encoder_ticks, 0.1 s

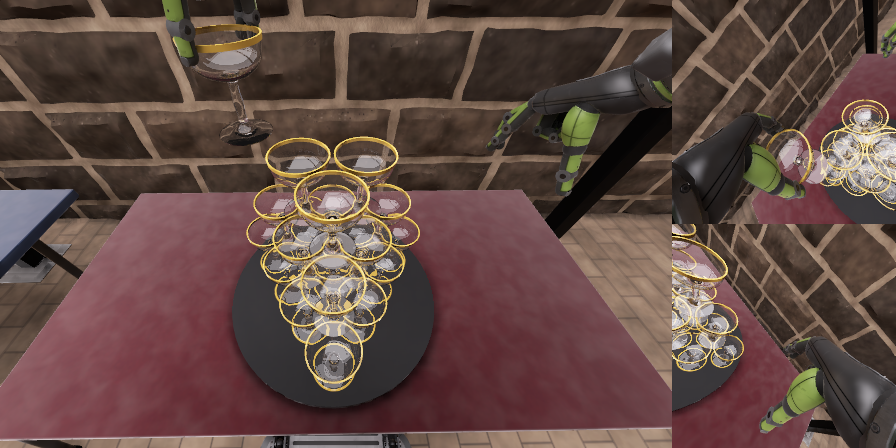R joints 98 71 -61 116 93 -87 25, 421 -281 321, 0 0 -100, 93 37 0, 96, tips 15 -12 123, 24 106 124, 6 106 125, -10 41 66, -21 39 60. L joints 120 35 -64 93 94 -103 41, 435 123 472, 0 0 -100, -93 36 0, 82, tips 15 2 125, 24 -94 126, 6 -95 125, -10 -42 56, -22 -42 51. Torso joints 296. Base. Head 0 48. Camera 100 -1 545, 67 0 -74, 0 -100 0
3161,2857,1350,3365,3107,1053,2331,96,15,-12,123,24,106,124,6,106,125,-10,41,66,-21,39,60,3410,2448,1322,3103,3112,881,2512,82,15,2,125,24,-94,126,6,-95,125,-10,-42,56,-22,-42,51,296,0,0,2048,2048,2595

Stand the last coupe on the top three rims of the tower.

3130,2903,1342,3367,3104,1089,2292,96,15,-12,123,24,105,124,6,106,125,-10,41,66,-21,39,60,3476,2381,1290,3063,3154,894,2549,67,15,-11,127,23,-89,127,6,-89,125,-10,-42,57,-21,-42,51,297,0,0,2048,2047,2596
